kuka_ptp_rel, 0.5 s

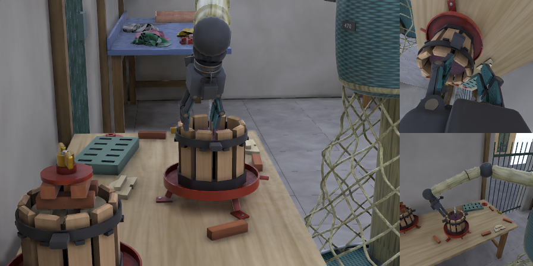R joints 100 -9 62 60 -73 -93 -15, 803 192 977, -7 -39 -92, 98 -20 1, 63. Torso joints 718. Base. Camera 1420 1437 1363, -42 -86 -29, -90 44 0

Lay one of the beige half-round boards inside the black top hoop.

PTP_REL {A1 0.42, A2 17.50, A3 3.42, A4 12.63, A5 -5.86, A6 14.18, A7 -26.58}
GRIP(90.8)
